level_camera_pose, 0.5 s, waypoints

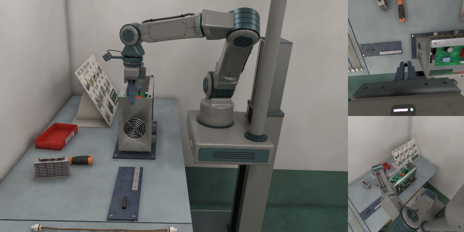R -127 373 1057, -1 100 0, -4 0 100, 8. Base. Camera 639, 2 38 93, 100 -6 0
R468593514499600500496500600008 B500500500

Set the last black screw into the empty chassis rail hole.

R461585525500600500496500600007
